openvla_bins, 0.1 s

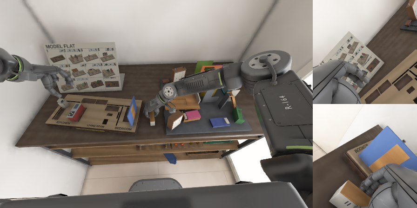R -25 63 629, 0 62 79, -100 6 -5, 20, tips 13 22 104, 20 54 106, 6 55 105, -8 33 50, -18 33 45. L -331 -55 411, 0 62 79, -12 78 -61, 48, tips 12 -9 104, 20 -69 106, 5 -70 105, -8 -34 56, -18 -32 50. Base. Camera 585, 0 -61 -79

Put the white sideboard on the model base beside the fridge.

130 121 123 129 130 131 16 128 128 128 128 128 128 128 128 128 128 128 128 128 129 127 128 128 128 128 128 128 152 128 128 128 128 128 128 128 128 128 128 128 128 128 128 128 128 128 128
